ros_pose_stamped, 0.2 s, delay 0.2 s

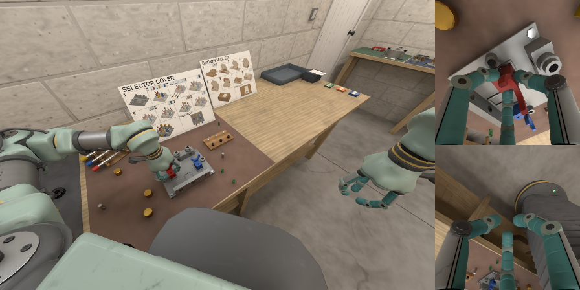R 376 -299 993, 0 0 -100, -88 47 0, 23, tips 0 -20 147, 16 10 146, -16 9 146. L 373 297 873, 19 -1 -98, 63 77 11, 25, tips 0 20 145, 19 -11 146, -18 -10 146. Base. Head 15 46. Camera 102 21 1376, 67 18 -72, 26 -97 0
right_pose: {position: {x: 0.3756, y: -0.2992, z: 0.9928}, orientation: {x: -0.513, y: 0.858, z: 0.000, w: 0.000}}
right_gripper: {position: 0.0226}
right_thumb: {thumb_x: 0.0000, thumb_y: -0.0200, thumb_z: 0.1468}
right_index: {index_x: 0.0165, index_y: 0.0096, index_z: 0.1464}
right_middle: {middle_x: -0.0164, middle_y: 0.0094, middle_z: 0.1463}
left_pose: {position: {x: 0.3732, y: 0.2970, z: 0.8733}, orientation: {x: 0.338, y: 0.936, z: 0.026, w: 0.090}}
left_gripper: {position: 0.0254}
left_thumb: {thumb_x: 0.0000, thumb_y: 0.0197, thumb_z: 0.1452}
left_index: {index_x: 0.0188, index_y: -0.0112, index_z: 0.1460}
left_middle: {middle_x: -0.0178, middle_y: -0.0102, middle_z: 0.1461}
base: {forward: 0.0000, left: 0.0000, turn_left: 0.000}
head: {pan: 0.263, tilt: 0.806}

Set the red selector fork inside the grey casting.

right_pose: {position: {x: 0.3756, y: -0.2993, z: 0.9928}, orientation: {x: -0.513, y: 0.858, z: 0.001, w: 0.000}}
right_gripper: {position: 0.0231}
right_thumb: {thumb_x: 0.0000, thumb_y: -0.0205, thumb_z: 0.1469}
right_index: {index_x: 0.0165, index_y: 0.0095, index_z: 0.1462}
right_middle: {middle_x: -0.0165, middle_y: 0.0095, middle_z: 0.1462}
left_pose: {position: {x: 0.3761, y: 0.2959, z: 0.8680}, orientation: {x: 0.339, y: 0.940, z: 0.003, w: 0.025}}
left_gripper: {position: 0.0103}
left_thumb: {thumb_x: 0.0000, thumb_y: 0.0141, thumb_z: 0.1431}
left_index: {index_x: 0.0030, index_y: -0.0069, index_z: 0.1390}
left_middle: {middle_x: -0.0027, middle_y: -0.0062, middle_z: 0.1391}
base: {forward: -0.0001, left: 0.0000, turn_left: 0.000}
